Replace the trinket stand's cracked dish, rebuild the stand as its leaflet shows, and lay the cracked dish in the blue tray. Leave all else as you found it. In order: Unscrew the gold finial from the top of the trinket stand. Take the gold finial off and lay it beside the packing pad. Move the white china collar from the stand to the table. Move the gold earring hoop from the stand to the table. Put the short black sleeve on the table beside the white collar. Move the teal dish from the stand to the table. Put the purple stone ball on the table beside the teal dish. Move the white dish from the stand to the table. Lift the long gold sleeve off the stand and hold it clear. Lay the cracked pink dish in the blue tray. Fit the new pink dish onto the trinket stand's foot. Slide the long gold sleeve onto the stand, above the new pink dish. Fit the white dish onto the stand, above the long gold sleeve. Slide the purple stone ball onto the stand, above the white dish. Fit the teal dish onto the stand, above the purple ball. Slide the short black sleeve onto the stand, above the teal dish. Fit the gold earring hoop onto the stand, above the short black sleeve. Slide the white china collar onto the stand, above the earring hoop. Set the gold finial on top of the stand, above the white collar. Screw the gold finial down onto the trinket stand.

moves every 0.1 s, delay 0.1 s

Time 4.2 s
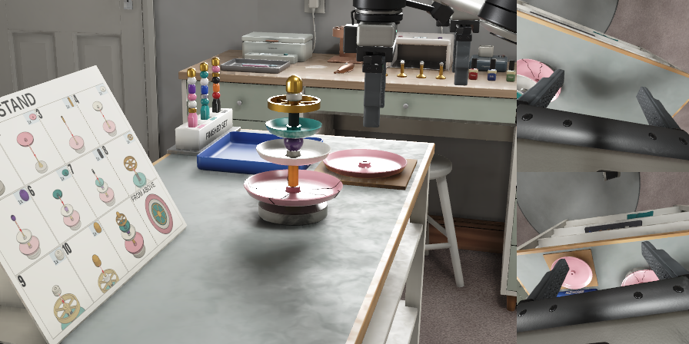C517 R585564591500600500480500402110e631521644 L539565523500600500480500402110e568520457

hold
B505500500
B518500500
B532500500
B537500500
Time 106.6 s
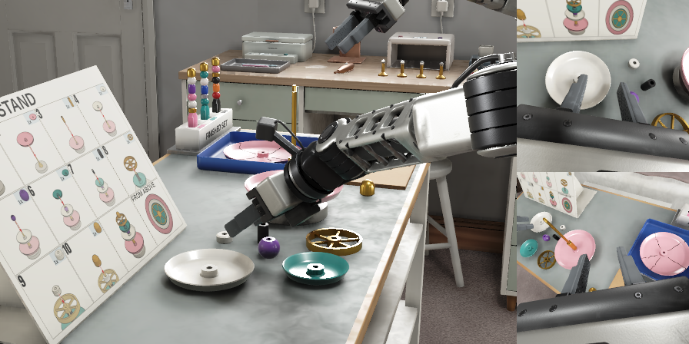C517 R534556622429564471463500593042e640541657 L493603518439564546560500580046e559542434

L488518485e500510499
L494514498
L498506501
hold
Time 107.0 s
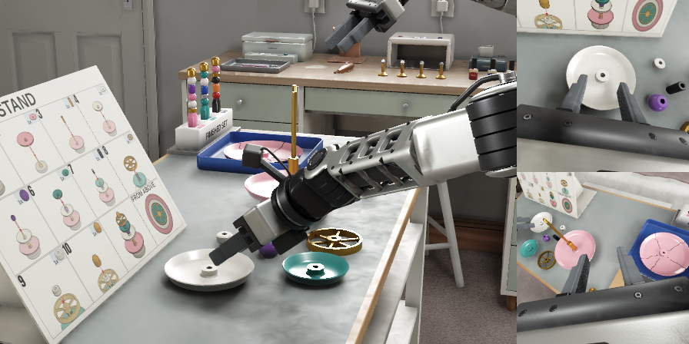C517 R534555623429564471463500593042e640540657 L488610510436564542555500584046e560546432

hold
hold
L494506504
L488512508
L486516510
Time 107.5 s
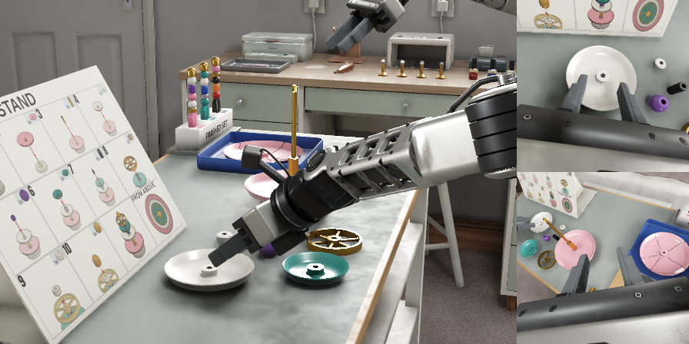C517 R534556622429564471463500593042e640540657 L487611511436564542555500584046e559547433

L486515510
L490510507
L494505504
L497503501
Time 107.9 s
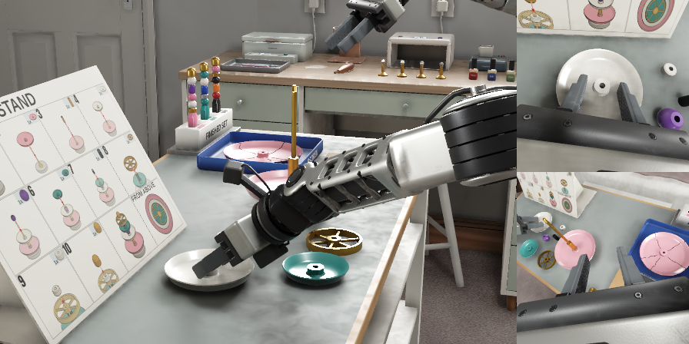C517 R534556623429564471463500593042e640540657 L481617515436564542555500584046e556551440

hold
hold
L500499500500500500466
hold
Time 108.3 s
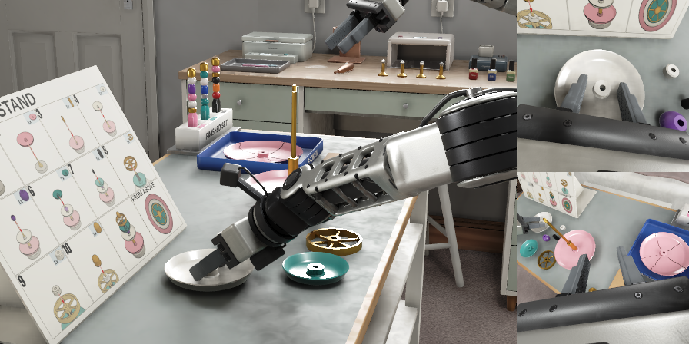C517 R534556623429564471463500593042e640540657 L480618515436564542555500584046e555551440

L500500500
hold
L500498500
L501489500
L501477502e500483497
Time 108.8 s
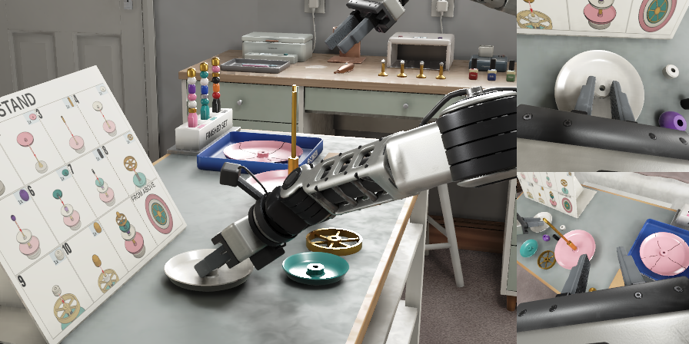C517 R534556623429564471463500593042e640540657 L480618515436564542555500584023e555551440

L504465509500501500500e500473501
L508458517500503500500e500470503
L513458526500505500500e500473505
L516461531500506500500e498477510
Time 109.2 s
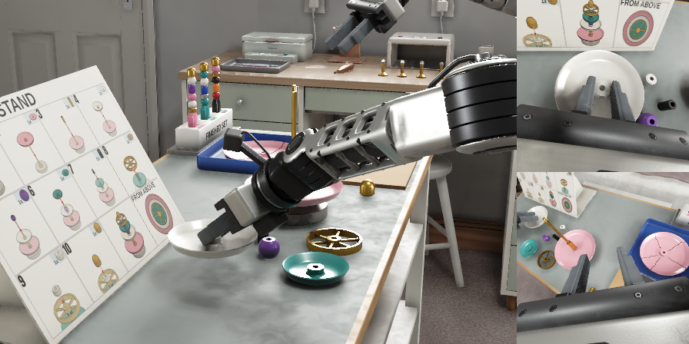C517 R534556623429564471463500593042e640541657 L482604519437564543556500583023e555541440

L517465534500506500500e498479512
L517464535500506500500e498479514
L517464534500506500500e499478515
L517464534501506500500
